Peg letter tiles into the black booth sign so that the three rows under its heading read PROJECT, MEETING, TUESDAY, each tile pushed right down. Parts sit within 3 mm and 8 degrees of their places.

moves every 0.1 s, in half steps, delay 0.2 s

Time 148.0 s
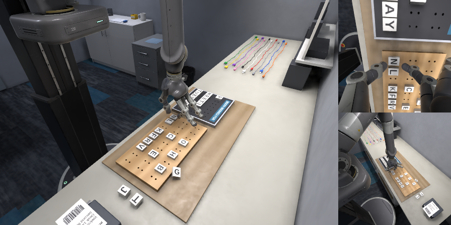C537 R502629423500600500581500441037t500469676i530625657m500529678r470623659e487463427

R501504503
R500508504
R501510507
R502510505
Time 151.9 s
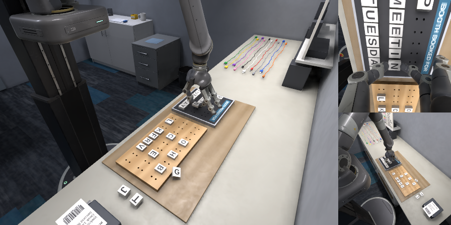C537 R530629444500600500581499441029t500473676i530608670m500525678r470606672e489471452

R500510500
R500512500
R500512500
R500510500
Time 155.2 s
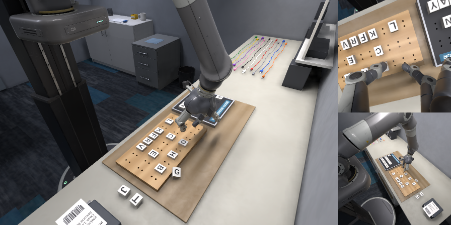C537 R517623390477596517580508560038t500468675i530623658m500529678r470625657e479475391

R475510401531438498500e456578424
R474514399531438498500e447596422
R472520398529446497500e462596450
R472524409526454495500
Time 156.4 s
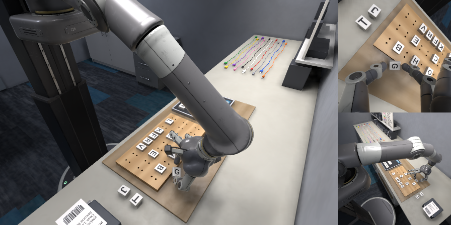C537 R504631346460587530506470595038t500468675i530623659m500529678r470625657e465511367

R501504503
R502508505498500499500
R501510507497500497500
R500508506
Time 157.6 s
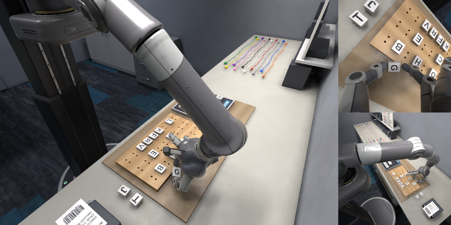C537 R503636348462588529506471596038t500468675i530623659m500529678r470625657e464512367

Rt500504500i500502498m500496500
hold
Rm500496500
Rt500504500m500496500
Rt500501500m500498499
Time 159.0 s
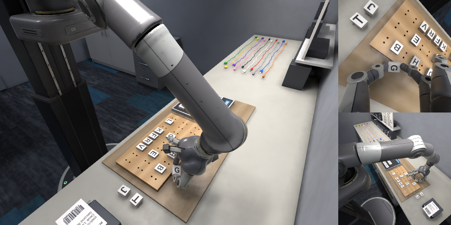C537 R504632349462588528506472596029t500472675i530607671m500524677r470611668e464509367

R520470584474550505500r500492504e535404542
R523478592470558505500e545408564
R523484592471562503500e541420569
R521488591471564501500m500491498r500495502e533434563
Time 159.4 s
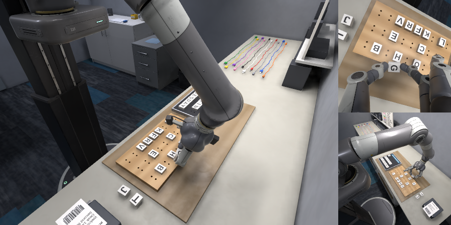C537 R507625364467591524535488593029t500472675i530603673m500524677r470600674e468491371

R521490591471566501500e529442566
R522492593474568500500e532450576
R523496596475570498500e531456582
R524498594476570496500
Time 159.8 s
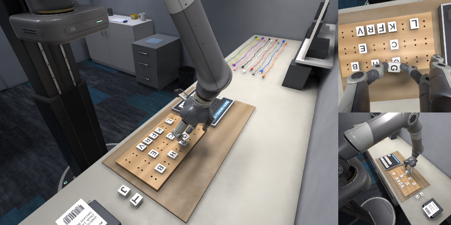C537 R513623384476596518576507565029t500472675i530602674m500524678r470595676e476475386

R522498593478570495500
R522500593481570494500
R523502596481570492500
R523506598483570493500
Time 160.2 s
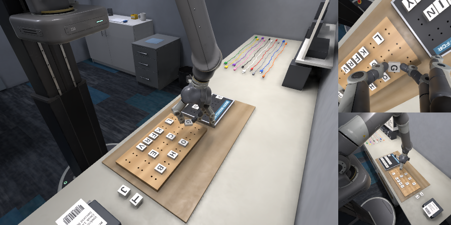C537 R518622404486599510598512515029t500472675i530602674m500524678r470595676e483467406

R525510599486570492500
R523516596489564491500
R522520589491554490500
R516522567494534493500
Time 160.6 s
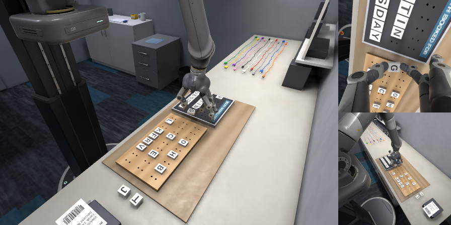C537 R524624426495600503592505461029t500472675i530602674m500524678r470595676e488465430

R509524541497514497500
R504516517499504497500
hold
R499500502
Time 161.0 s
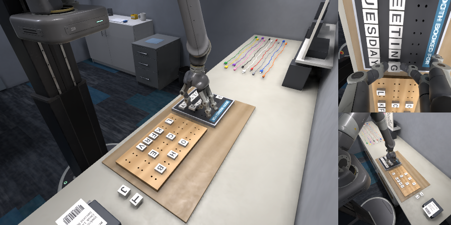C537 R527629439500600500581500441029t500472675i530602674m500524678r470595676e489469447

hold
hold
R501504498
R498508499
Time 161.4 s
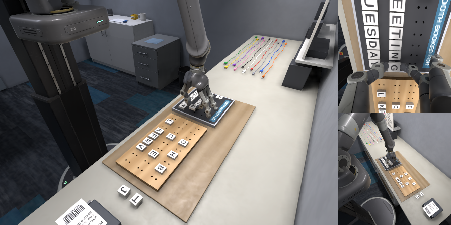C537 R527629439500600500581500441029t500472675i530602674m500524678r470595676e489469448

R498512499
R500512500
R500510500
R500510500
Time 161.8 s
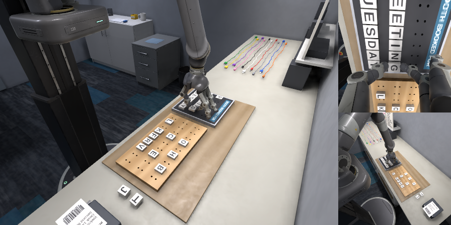C537 R527632439500600500581500441029t500472675i530602674m500524678r470595676e489471448

R500510500
R500510500
R500508500
hold
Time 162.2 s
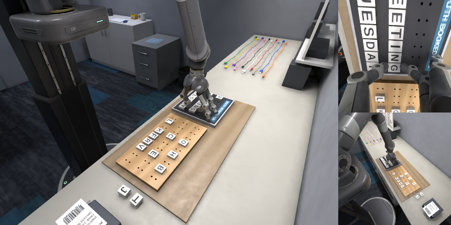C537 R527634439500600500581500441029t500472675i530602674m500524678r470595676e490473447

R500500500
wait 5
Rt500504499i500504497m500493498
Rt500501500i500501499m500498500
Rt500499500i500501500m500501500
Rt500498500m500502500
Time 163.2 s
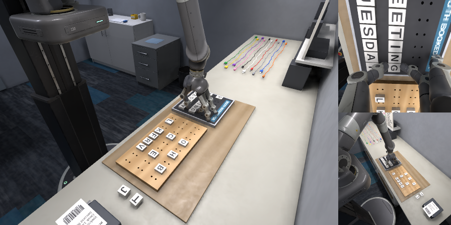C537 R527634439500600500581500441029t500472675i530601674m500524678r470595676e490474447

Rt500497500m500503500
hold
Rt500498500i500505497m500503500r500505497
Rm500503500
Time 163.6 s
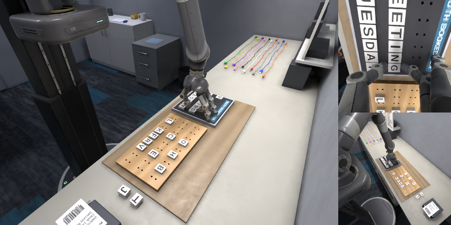C537 R527634439500600500581500441034t500470676i530602674m500527678r470595676e490474447

R500498500t500499500m500503500
R500490500t500499500
R497478497i500503498m500501500r500504498
R486462486t500501500i500510493m500499500r500514492
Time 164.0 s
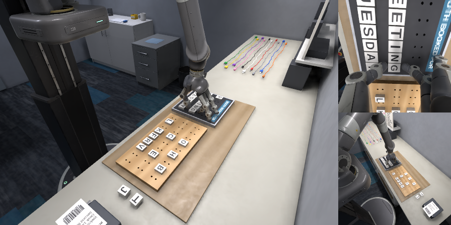C537 R527634439500600500581500441038t500468676i530606672m500530678r470599673e490474447

R469454470t500501500m500499500r500515491
R445460443i500508494r500513492
R424472421i500506495r500510493
R413482411i500505496r500508494
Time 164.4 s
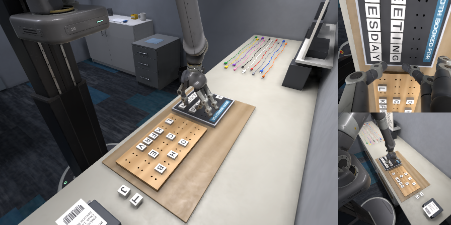C537 R522626434501600500581499441038t500469676i530615666m500530678r470613666e488466445

R410490407i500505496r500507494
R410496409i500505496
R410500409i500505495
R412506408i500504496
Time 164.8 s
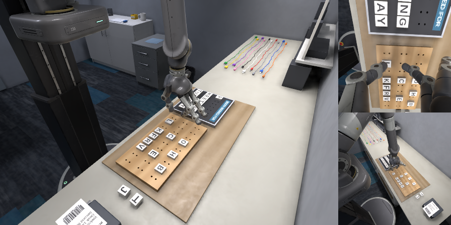C537 R503622414501600500581499441037t500469676i530620662m500529678r470623658e484457425

R413510411i500504496
R419518417r500501500
R429524430
R451526452
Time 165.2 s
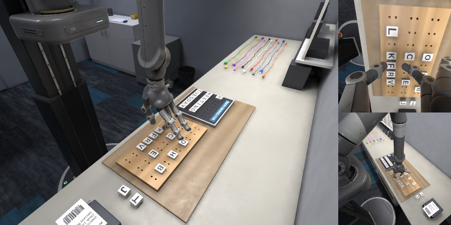C537 R484624395501600500581499441037t500469676i530620661m500529678r470624657e476456402

R473526472
R489516489
hold
hold
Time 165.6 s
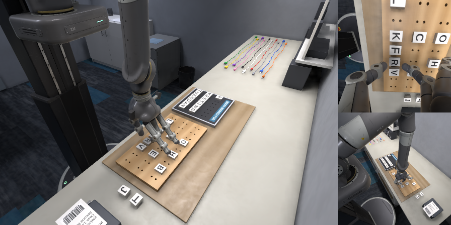C537 R474629385500600500581500441037t500469676i530621661m500529678r470625657e471461387

hold
R501502498
R503508499
R504510502
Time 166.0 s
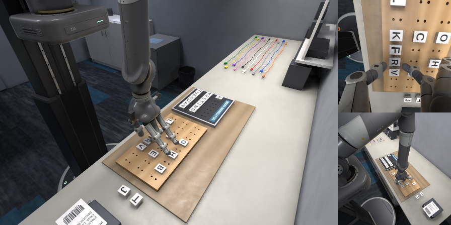C537 R474629385500600500581500441037t500469676i530621661m500529678r470625657e471461387

R501510503
R500510500
R500512500
R500512500502500501500
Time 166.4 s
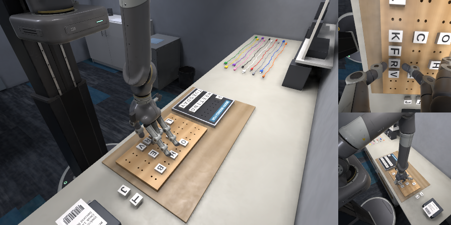C537 R475632385500600500581500441037t500469676i530621661m500529678r470625657e472463387

R500510500
R500508500
hold
R500500500
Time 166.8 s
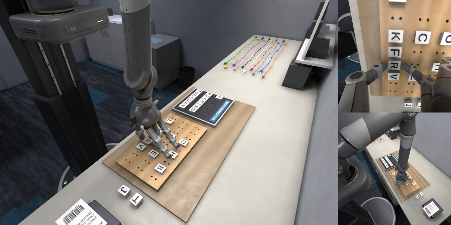C537 R475634385500600500581500441037t500469676i530621661m500529678r470625657e472466385

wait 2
Rt500504500i500504496m500495500
hold
Rt500504500m500495500
Rt500499500m500499500
Rt500502499i500504497m500495498r500499501
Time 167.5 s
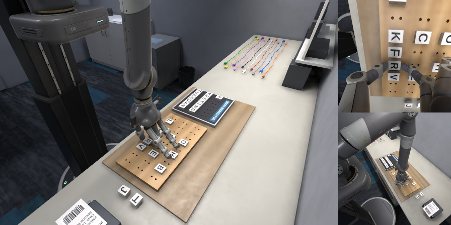C537 R475634385500600500581500441032t500471676i530620661m500526678r470625657e473466385

Rt500505498i500500499m500491497r500495504
R500496500t500507498i500495504m500490497r500492507
R500486500i500492506r500493506
R507474505i500492506r500492506
R518462514i500492506r500491506
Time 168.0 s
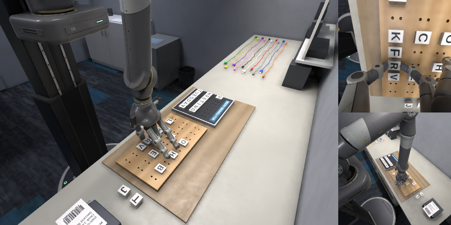C537 R475634385500600500581500441029t500472675i530619662m500524677r470620661e472466385

R538460535i500492505r500492505
R565468559i500492505r500492505
R585478573i500493504r500492505
R593484579i500493504r500492505
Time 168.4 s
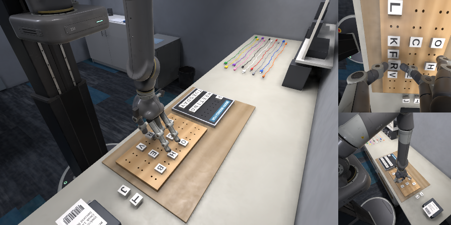C537 R479627389500600500581500441029t500472675i530609669m500524677r470610668e473459392

R593488579
R592492581i500496502r500496502
R594494582498500499500
R592496581i500497501
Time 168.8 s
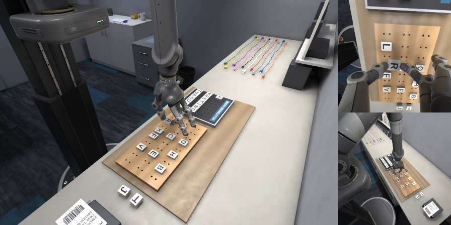C537 R499623406500600500581501441029t500472675i530601674m500524677r470601674e481457413

R592500581r500498501
R593502579i500497501
R593502579
R592504581
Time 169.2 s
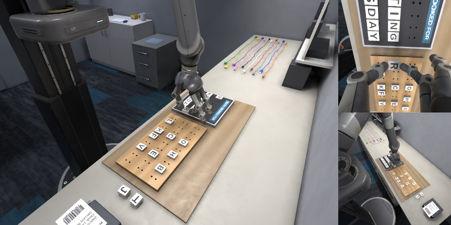C537 R519622424500600500581500441029t500472675i530597675m500524677r470599675e486461435

R592506581
R593510579
R586514574
R579518567
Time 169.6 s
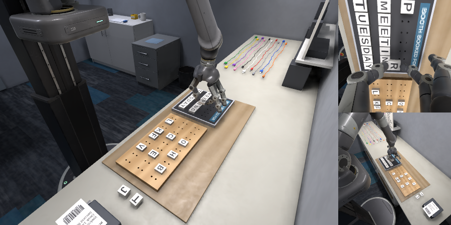C537 R540623442499600500581500441029t500472675i530595676m500524677r470597676e489470451

R562522554
R540524534
R521518517
R509508506
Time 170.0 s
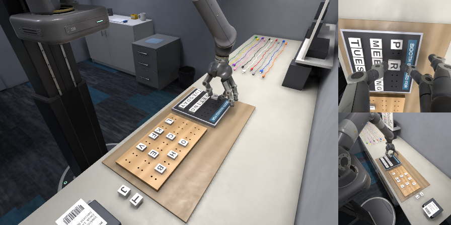C537 R557627457499600500581501441029t500472675i530595676m500524677r470597676e491485460

hold
hold
hold
hold
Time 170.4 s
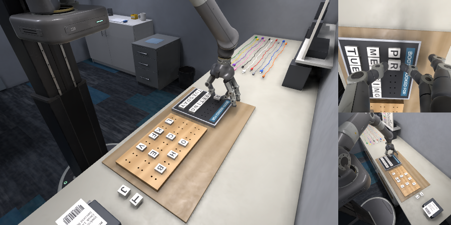C537 R560629459500600500581500441029t500472675i530595676m500524677r470597676e491490461

hold
R500504500
R497510501
R497512501
R497510501
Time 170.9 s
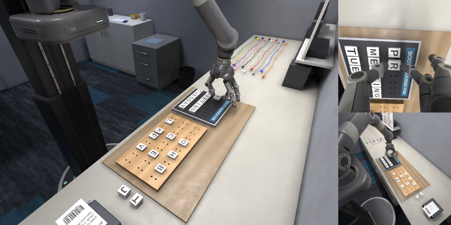C537 R560630459500600500581500441029t500472675i530595676m500524677r470597676e491490461

R500510500
R500510500
R500510500
R500510500
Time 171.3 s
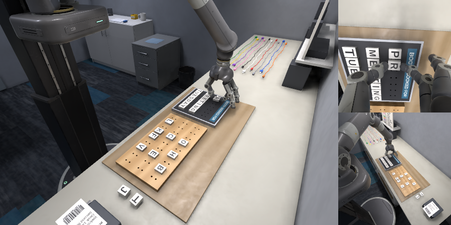C537 R560632459500600500581500441029t500472675i530595676m500524677r470597676e491492461

R500508500
hold
R498502499
hold
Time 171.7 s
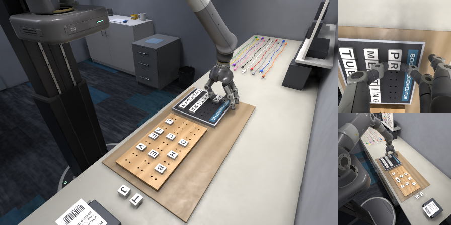C537 R560634460500600500581500441029t500472675i530595676m500524677r470597676e491494461

Ri500499500m500492498
Rt500503499m500496499
Rt500499500i500501500m500500499
Rt500498500i500501500m500501500
Rt500497500m500502500
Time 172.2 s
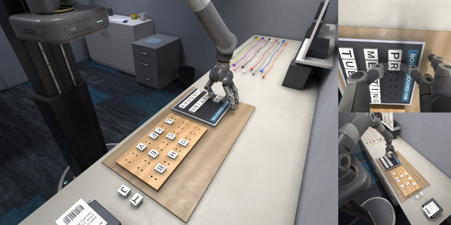C537 R560634460500600500581500441029t500472675i530594676m500525678r470597676e491494461

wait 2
R500494500
R500484500
R496470490t500500501i500503498m500502500r500503498
R485456474i500516491r500515491
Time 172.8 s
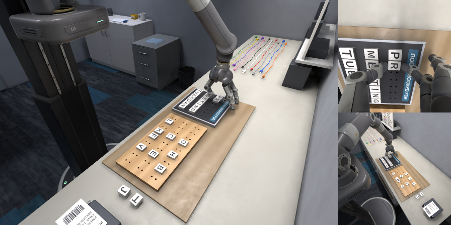C537 R560634459500600500581500441034t500469675i530596676m500527677r470597676e491493461

R466456445t500500501i500520489r500520487
R446466415i500519488
R435476396t500499500i500513490r500513490
R432484392i500505495m500501501r500509493
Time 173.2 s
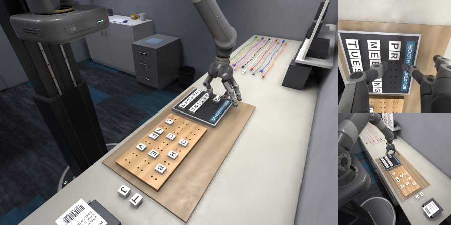C537 R556626453501600500581499441036t500469676i530610669m500528678r470610668e491482458

R430490391i500509492
R430494391
R430498391r500501499
R431502390i500504496r500501499
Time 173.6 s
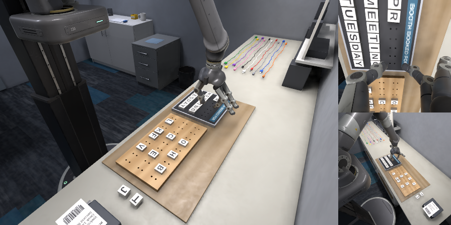C537 R541622430501600500581499441038t500468676i530618663m500530678r470623658e489469443

R431506390
R431508390
R432514397i500502498
R439520406i500503497
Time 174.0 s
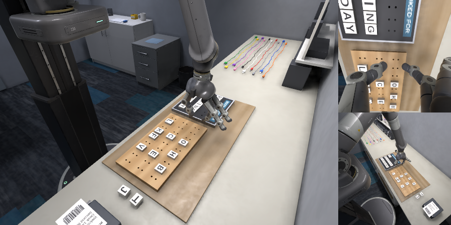C537 R526622405501600500581499441038t500468676i530622659m500530678r470624657e487464423

R452526427
R470528453
R486520477i500503497
hold
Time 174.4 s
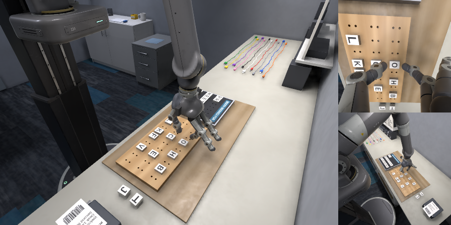C537 R512627385500600500581500441038t500468676i530621660m500530678r470625657e482465405

R499500497500500500500
Ri500503497
R500500500
R501502503i500503497
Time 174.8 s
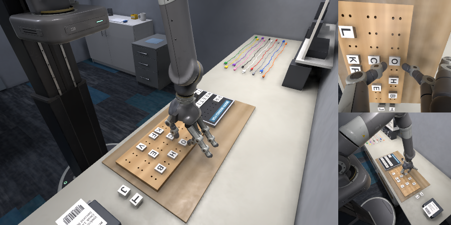C537 R510629382500600500581500441038t500468676i530620661m500530678r470625657e482468401

R503506503i500503497
R505508504i500503497
R503510503i500503497
R501510503
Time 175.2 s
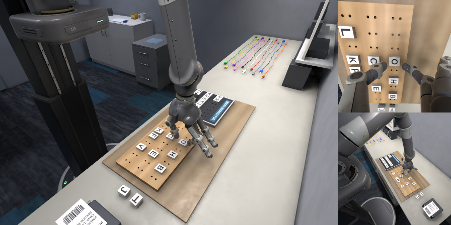C537 R511630382500600500581500441038t500468676i530618663m500530678r470625657e482468401

R500510500i500505496
R500512500
R500512500i500506495
R500510500i500505496
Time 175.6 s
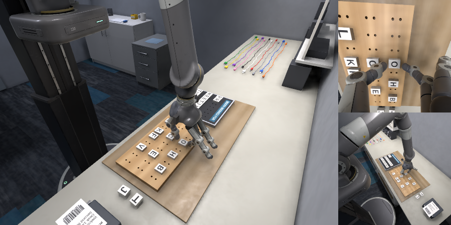C537 R511632383500600500581500441038t500468676i530616664m500530678r470625657e483470402

Ri500504496
hold
R500500500
hold
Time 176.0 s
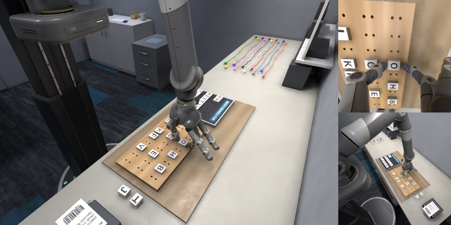C537 R511634383500600500581500441038t500468676i530623659m500530678r470625657e483472401

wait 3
Rm500500499
Rt500505500m500494500
Rm500495500
Rt500505500m500495500
Rt500501499m500498499
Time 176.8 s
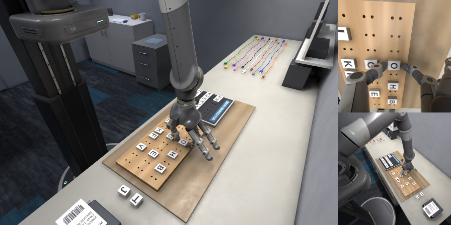C537 R511634383500600500581500441036t500469676i530624657m500528678r470625657e483472401

Rt500504499i500497502m500494498r500497502
Rt500506498i500493506m500489497r500493506
R500494500t500507498i500492506m500490497r500492506
R500486500t500507498i500492506m500490497r500492506
R502474505i500492506r500492506
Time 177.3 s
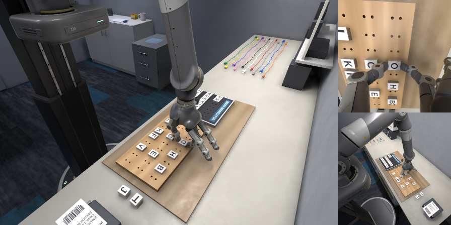C537 R511634383500600500581500441030t500472676i530621659m500525678r470621659e483472401

R509460515i500492505r500492505
R525458540i500492505r500492505
R546466573i500492505r500492505
R559476593i500492504r500492505
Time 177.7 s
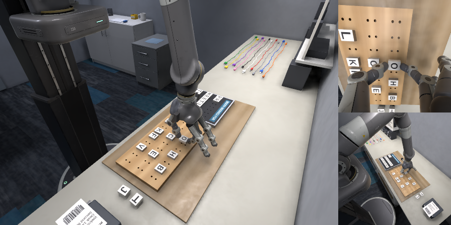C537 R512629384500600500581500441029t500472676i530611667m500524678r470611667e482467403

R566484603i500492504r500492504
R564490604i500493504r500492504
R564494604r500493503
R564498604i500495503
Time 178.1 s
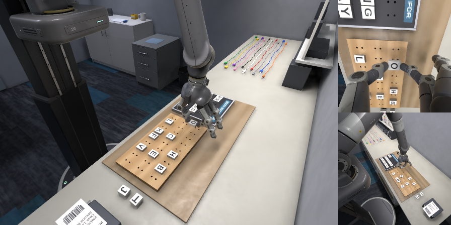C537 R524623403500600500581500441029t500472676i530601672m500524678r470601673e486464420

R564502602
R564506602
R564508602
R560514596
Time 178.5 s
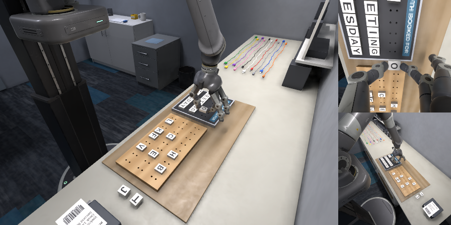C537 R538622426500600500581500441029t500472676i530595676m500524678r470595676e489468439

R555520587
R542524567499498497500
R528526542
R513520521501500498500
